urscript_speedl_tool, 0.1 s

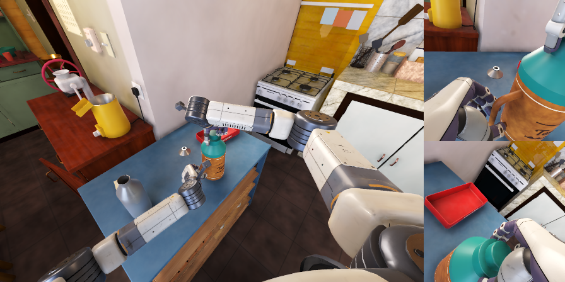R 7 472 529, 0 100 0, 59 0 81, 61, tips 15 9 124, 24 84 125, 6 85 125, -10 40 66, -22 40 60. L -44 607 450, 46 71 53, 75 0 -66, 18, tips 15 -30 124, 21 -63 125, 4 -63 125, -12 -64 122, -28 -66 109. Base. Head -21 43. Camera 1470, 0 68 73, 100 0 0

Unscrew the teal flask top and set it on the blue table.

speedl(in_tool([0.000, 0.000, 0.000, 0.00, 0.00, 0.00]), a=5) # right
rq_move(141) # right
set_thumb([0.014, 0.156, -0.025]) # right
set_index([-0.005, -0.069, -0.005]) # right
set_middle([0.000, -0.047, -0.014]) # right
set_ring([0.001, 0.006, -0.023]) # right
set_little([-0.002, 0.000, -0.021]) # right
speedl(in_tool([0.000, 0.000, 0.000, 0.00, 0.00, 0.00]), a=5) # left
rq_move(205) # left
set_thumb([0.000, 0.000, 0.000]) # left
set_index([0.000, 0.000, 0.000]) # left
set_middle([0.000, 0.000, 0.000]) # left
set_ring([0.000, 0.000, 0.000]) # left
set_little([0.000, 0.000, 0.000]) # left
set_base([0.000, 0.000, 0.00])
set_head([0.00, 0.00])
